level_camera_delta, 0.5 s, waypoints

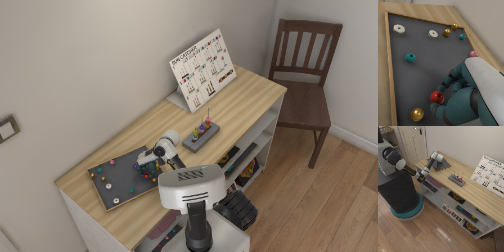R -182 1235 897, -1 99 -14, -99 0 10, 8, tips 15 31 124, 15 65 125, 6 44 70, -9 40 62, -20 39 56. Base. Camera 2063, 0 72 70, 100 0 0

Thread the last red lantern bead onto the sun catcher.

R565453563500500500492t501508498i501493498m500500496r499500496l500501497 B500500500
